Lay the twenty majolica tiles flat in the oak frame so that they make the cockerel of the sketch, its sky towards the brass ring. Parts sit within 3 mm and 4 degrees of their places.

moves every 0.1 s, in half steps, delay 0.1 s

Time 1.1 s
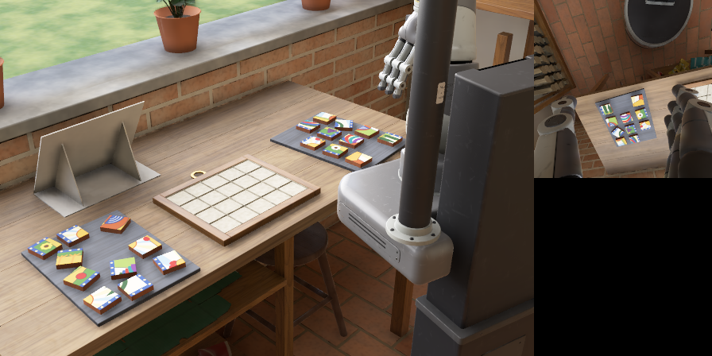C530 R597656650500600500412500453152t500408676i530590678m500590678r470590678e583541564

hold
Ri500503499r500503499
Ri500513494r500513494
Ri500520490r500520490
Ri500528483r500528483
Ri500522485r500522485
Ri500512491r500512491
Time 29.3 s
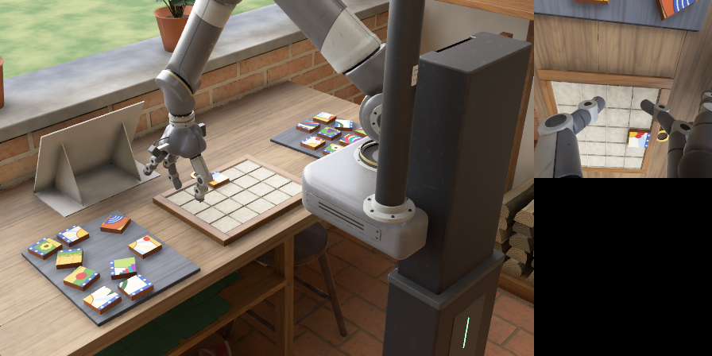C530 R449709606500600501428500569060t500457676i530624658m500541678r470621660e500562574

R456500388r500503497
R454502387500496500500
R453502384
R455500385500496500500
R454498387499496502500
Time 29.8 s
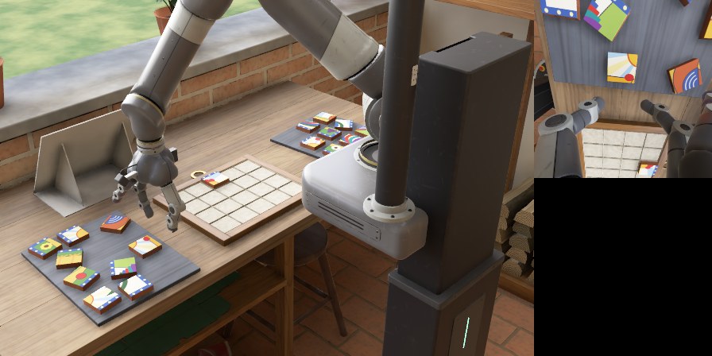C530 R436709574501600501426500567060t500457676i530625657m500541678r470625657e494562555

R454500389499496502500
R454502387
R454502387498496499500
R457504390
R459508397499496502500
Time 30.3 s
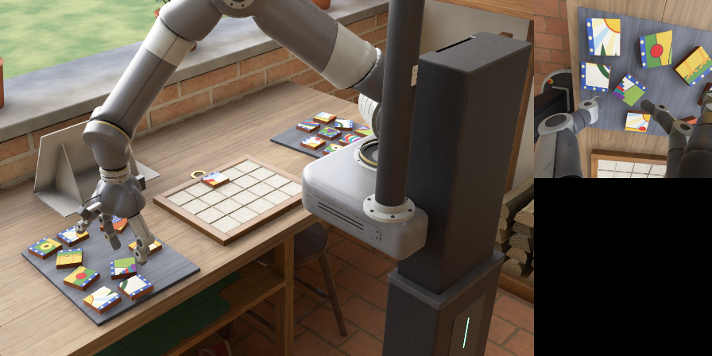C530 R423709542501600500424501565060t500457676i530625657m500541678r470625657e490567539

R463510411
R468510426500498500500
R478512446500498500500
R487510464
R492504480
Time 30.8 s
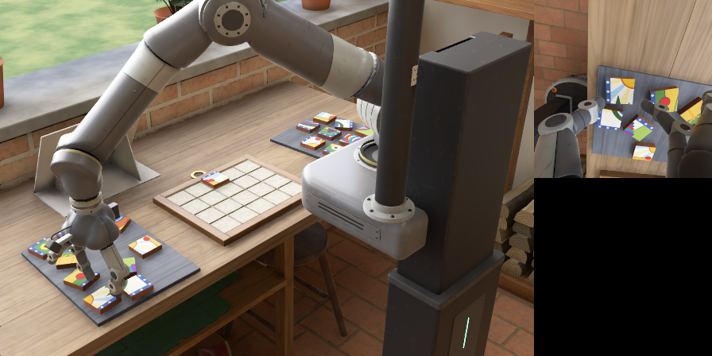C530 R415713522501600501423500563060t500457676i530625657m500541678r470625657e486575527

R497502490
hold
hold
hold
hold
R502510501
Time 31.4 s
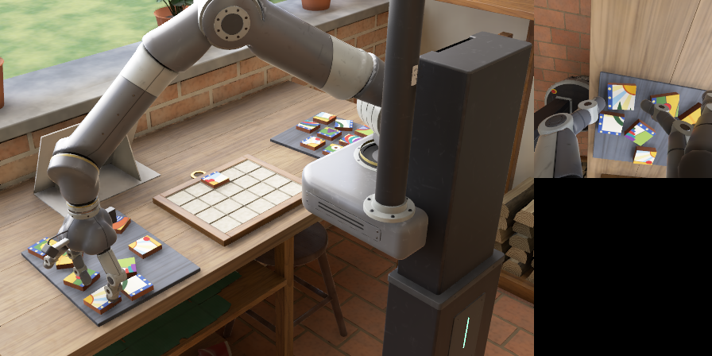C530 R414713520500600500422500563060t500457676i530625657m500541678r470625657e485576525

R504522499500498500500
R504526499
R502522501t500504500m500496500
R502516501t500505500m500495500
R500510500t500505500
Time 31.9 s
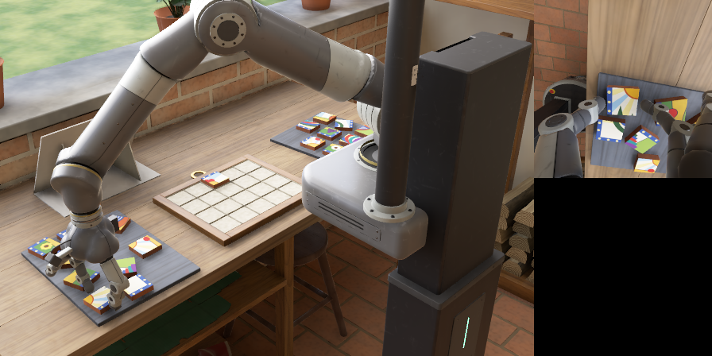C530 R415719520501600501422500563058t500458676i530625657m500539678r470625657e484579525

Rt500505500m500495500
Rt500499500m500495500
Rt500502500i500499501m500496500r500499501
Rt500505499i500495505m500492499r500494505
R500498500t500509498i500493506m500489497r500493506
R500490500i500493506r500492506
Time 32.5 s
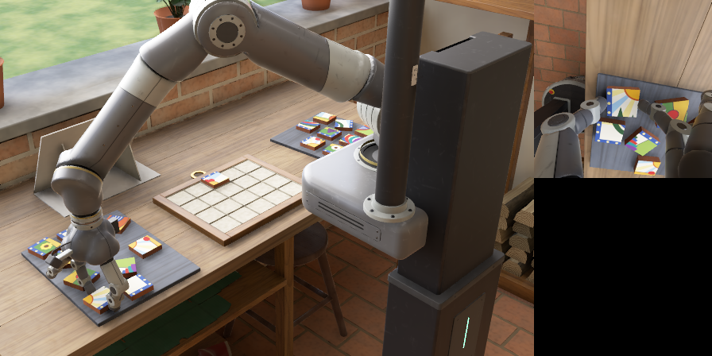C530 R414719520500600501422500563051t500461676i530623659m500535678r470622659e483580525

R502476501t500509498i500492506m500488497r500492506
R504462508499504502500i500492506r500492506
R509456518500510500500i500492506r500492505
R519464543498522499500i500492505r500492505
R529476569500536500500i500492505r500492505
